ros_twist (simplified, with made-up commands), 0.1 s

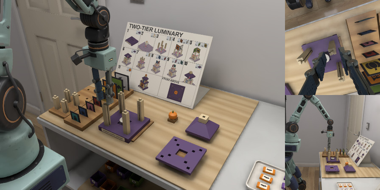R 417 68 952, 0 0 -100, 3 100 0, 34. Base. Camera -156 -507 1447, 69 50 -53, 57 -82 -3

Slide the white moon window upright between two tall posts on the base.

twist: {linear: {x: 0.064, y: 0.038, z: 0.063}, angular: {x: 0.01, y: -0.01, z: -0.73}}
gripper: {position: 0.034}
cmd_vel: {linear: {x: 0.000, y: 0.000}, angular: {z: 0.00}}
